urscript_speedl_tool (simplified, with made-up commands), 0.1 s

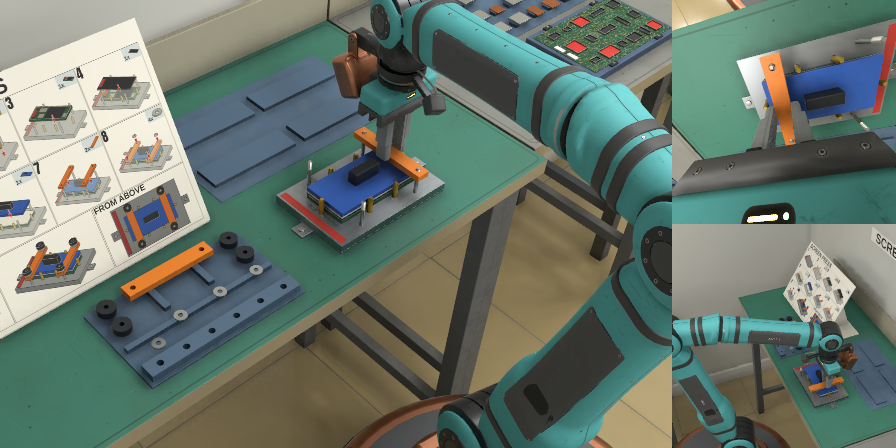R 141 920 1159, 0 100 0, -73 0 -69, 21. Camera 984, 4 68 73, 100 -6 0

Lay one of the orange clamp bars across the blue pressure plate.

speedl(in_tool([-0.003, -0.001, 0.026, 0.00, 0.00, 0.00]), a=5)
rq_move(227)
